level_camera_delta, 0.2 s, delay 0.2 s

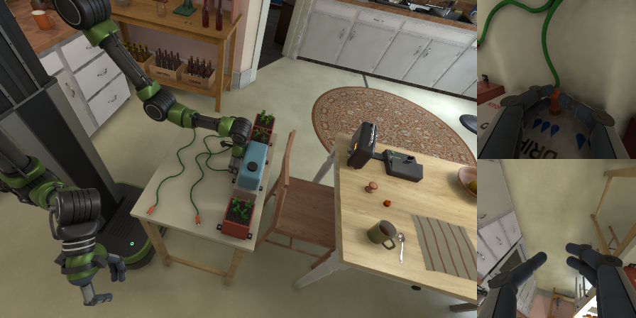R -243 685 108, 30 92 -26, 12 23 96, 29, tips 0 -23 146, 12 22 147, -12 22 147. L 78 831 607, -10 93 -36, 29 38 88, 6, tips 0 10 144, 12 -12 146, -12 -14 147. Base. Camera 877, 9 77 63, 99 -12 0

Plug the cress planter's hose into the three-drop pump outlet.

R500500500500500500500t500500500i500500500m500500500 L515499496500499499494t500478488i500518491m500521490 B500500500
